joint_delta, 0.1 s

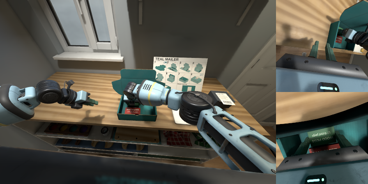R joints 85 -7 -98 55 64 -70 68, 545 79 26, 32 0 -95, 3 -100 1, 83. L joints 64 77 -62 126 76 -55 56, 419 291 153, 44 -36 -82, 3 -91 42, 24. Torso joints 514. Base. Head 5 43. Camera 99 7 564, 73 6 -68, 9 -100 0

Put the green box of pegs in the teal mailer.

R498499498497498503499496 L502500501500501499500500 T499 B500500500
